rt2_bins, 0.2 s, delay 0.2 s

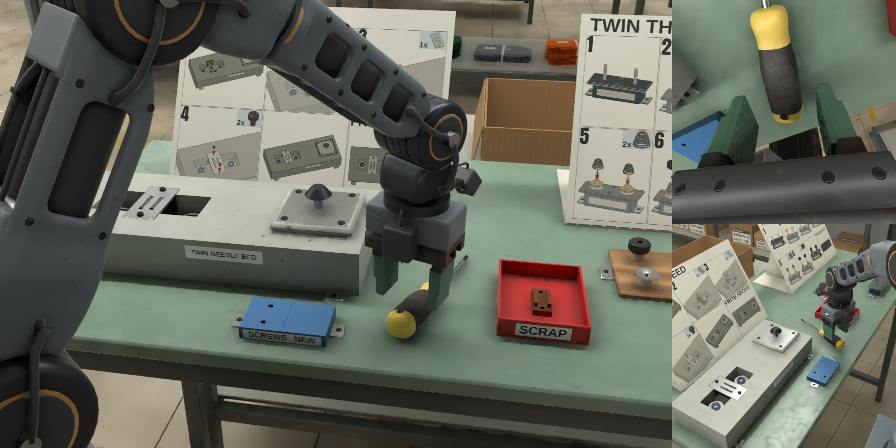R 385 -290 54, 0 0 -100, -38 -93 0, 52. Base. Camera -324 -314 516, 87 13 -48, 15 -99 -1

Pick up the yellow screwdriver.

0 128 128 116 128 128 128 113 128 128 128
